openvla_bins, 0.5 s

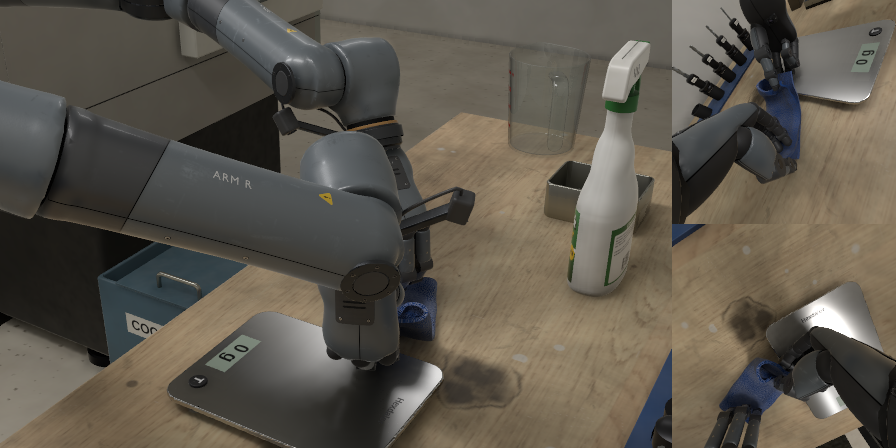R 47 95 887, 15 9 98, -7 99 -8, 2, tips 17 39 123, 24 57 124, 6 57 125, -14 43 58. L 43 54 1007, -7 81 58, -44 -55 71, 20, tips 17 -28 124, 25 -65 125, 6 -65 125, -14 -65 121. Camera 536, -1 -89 -45

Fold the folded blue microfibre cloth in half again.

128 128 128 128 128 128 0 128 128 128 128 128 128 128 128 128 128 128 128 124 78 140 115 113 111 105 128 136 128 129 119 128 128 119 128 127 119 128
